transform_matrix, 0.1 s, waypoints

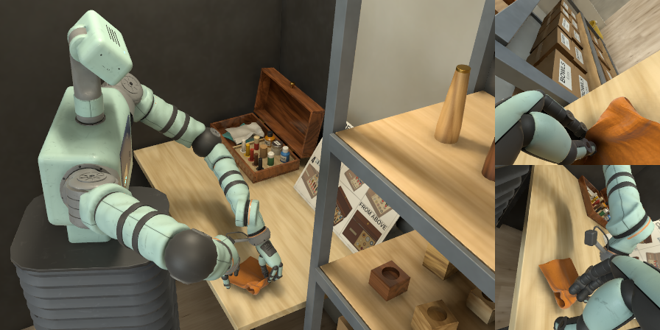R 334 -159 142, 6 -2 -100, 29 96 0, 30, tips 13 18 104, 18 60 106, 3 61 105. L 448 -62 32, -1 0 -100, -71 70 0, 0, tips 14 -30 105, 18 -42 105, 5 -41 104. Base. Camera 313 -1149 1218, 5 81 -59, 100 -6 0
right matrix: -0.955 0.289 0.064 0.334 0.288 0.957 -0.020 -0.159 -0.067 0.000 -0.998 0.142; gripper: 0.030; thumb: 0.013 0.018 0.104; index: 0.018 0.060 0.106; middle: 0.003 0.061 0.105
left matrix: -0.701 -0.714 -0.007 0.448 -0.714 0.701 -0.001 -0.062 0.005 0.004 -1.000 0.032; gripper: 0.000; thumb: 0.014 -0.030 0.105; index: 0.018 -0.042 0.105; middle: 0.005 -0.041 0.104
base: 0.000 0.000 0.000

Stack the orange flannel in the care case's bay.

right matrix: -0.960 0.273 0.066 0.334 0.273 0.962 -0.019 -0.159 -0.069 0.000 -0.998 0.142; gripper: 0.031; middle: 0.004 0.062 0.105
left matrix: -0.534 -0.846 0.010 0.464 -0.846 0.534 -0.002 -0.054 -0.003 -0.009 -1.000 0.031; thumb: 0.016 -0.059 0.090; index: 0.015 -0.022 0.095; middle: 0.004 -0.034 0.100
